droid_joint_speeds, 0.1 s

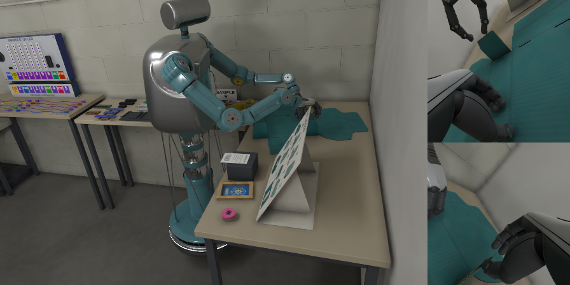R joints 44 9 -42 76 19 -46 14, 620 -15 103, 29 16 -94, 83 45 33, 24, tips 20 31 123, 21 69 126, 4 70 125. L joints 43 17 -26 61 59 -63 -52, 575 167 20, 3 -4 -100, -54 84 -5, 32, tips 13 -23 125, 21 -70 126, 4 -70 125. Torso joints 345. Base. Camera 461 -1526 811, -19 86 -47, 98 16 -12

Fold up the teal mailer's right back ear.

[0.16, -0.32, -0.23, -0.67, 0.19, 0.40, -0.28, 0.71, 0.006, -0.009, -0.006, 0.000, 0.000, 0.000, 0.000, 0.000, 0.000, -0.01, 0.02, 0.00, 0.07, -0.01, -0.02, 0.04, 0.69, 0.011, -0.009, -0.005, 0.000, 0.000, 0.000, 0.000, 0.000, 0.000, -0.007, 0.000, 0.000, 0.00]
